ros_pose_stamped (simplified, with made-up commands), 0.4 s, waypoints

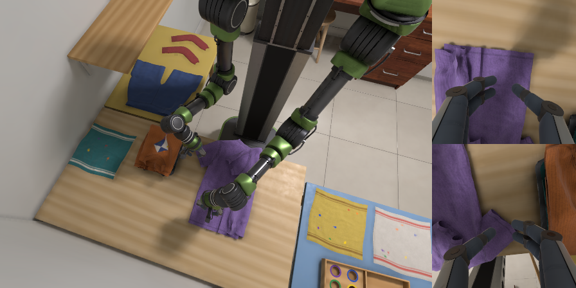R 389 -248 100, 4 6 -100, -10 -99 -6, 26, tips 0 -22 146, 12 21 146, -12 21 147. L 613 -103 101, 18 -3 -98, 1 -100 3, 25, tips 0 22 146, 12 -21 147, -12 -21 147. Base. Camera 727 -52 1081, -39 -11 -91, -30 95 1
right_pose: {position: {x: 0.3892, y: -0.2481, z: 0.0996}, orientation: {x: -0.998, y: 0.052, z: -0.017, w: 0.030}}
right_gripper: {position: 0.0261}
right_thumb: {thumb_x: 0.0000, thumb_y: -0.0223, thumb_z: 0.1457}
right_index: {index_x: 0.0115, index_y: 0.0208, index_z: 0.1465}
right_middle: {middle_x: -0.0115, middle_y: 0.0209, middle_z: 0.1465}
left_pose: {position: {x: 0.6127, y: -0.1027, z: 0.1014}, orientation: {x: 0.996, y: 0.004, z: 0.090, w: 0.016}}
left_gripper: {position: 0.0255}
left_thumb: {thumb_x: 0.0000, thumb_y: 0.0217, thumb_z: 0.1458}
left_index: {index_x: 0.0115, index_y: -0.0207, index_z: 0.1465}
left_middle: {middle_x: -0.0115, middle_y: -0.0210, middle_z: 0.1467}
base: {forward: 0.0000, left: 0.0000, turn_left: 0.000}

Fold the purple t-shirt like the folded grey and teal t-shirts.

right_pose: {position: {x: 0.3400, y: -0.2476, z: 0.0849}, orientation: {x: -0.998, y: 0.059, z: -0.001, w: 0.022}}
right_gripper: {position: 0.0264}
right_thumb: {thumb_x: 0.0000, thumb_y: -0.0219, thumb_z: 0.1453}
right_index: {index_x: 0.0115, index_y: 0.0212, index_z: 0.1466}
right_middle: {middle_x: -0.0115, middle_y: 0.0213, middle_z: 0.1466}
left_pose: {position: {x: 0.6383, y: -0.1586, z: 0.0891}, orientation: {x: 0.994, y: 0.002, z: 0.107, w: 0.001}}
left_gripper: {position: 0.0256}
left_thumb: {thumb_x: 0.0000, thumb_y: 0.0220, thumb_z: 0.1459}
left_index: {index_x: 0.0115, index_y: -0.0213, index_z: 0.1470}
left_middle: {middle_x: -0.0115, middle_y: -0.0208, middle_z: 0.1472}
